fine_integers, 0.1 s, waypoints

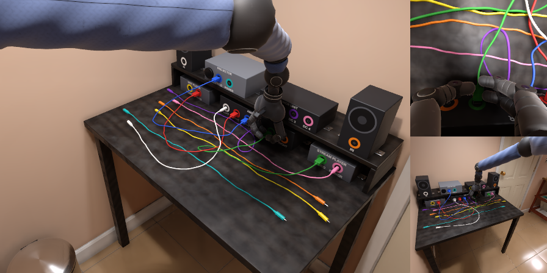R 554 -990 31, 11 0 -99, 80 59 9, 9, tips 0 -18 159, 15 8 161, -15 18 160. Base. Camera -411 -650 775, 80 -10 -60, -12 -99 1
55421,-99024,3098,13697,27136,808,851,0,-1797,15904,1517,833,16082,-1517,1777,16013,0,0,0

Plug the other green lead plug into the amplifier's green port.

55571,-99445,3098,13718,27178,675,0,0,-50,14854,1517,-562,15212,-1517,244,15298,11,-8,8
